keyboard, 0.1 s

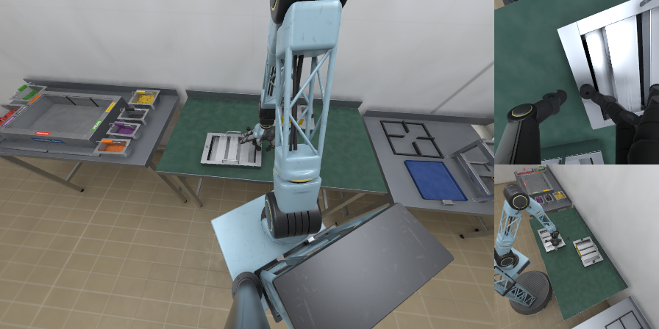R 92 772 581, 0 100 0, -91 0 42, 44, tips 0 -30 176, 30 124 157, 0 37 180, -30 125 157. Base. Camera 836, 0 86 51, 100 0 0

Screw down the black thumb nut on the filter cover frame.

> q11 x6 middle 0 -2 -1 B 0 0 0.1
